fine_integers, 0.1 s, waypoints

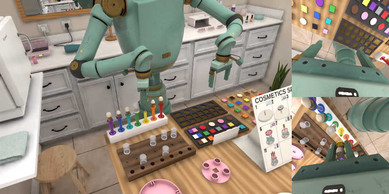R 284 -241 183, 1 0 -100, -78 62 0, 27. L 377 162 171, -1 0 -100, 0 -100 0, 110. Base. Camera 951 -650 713, -71 44 -55, 56 83 -6
28401,-24084,18266,-13609,28256,-36,2683,37665,16215,17089,31370,-4,-122,11000,0,0,0

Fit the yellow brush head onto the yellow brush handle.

27665,-24325,15714,-13789,28283,-52,0,37725,16186,17086,31416,0,-5,11000,-25,-3,6
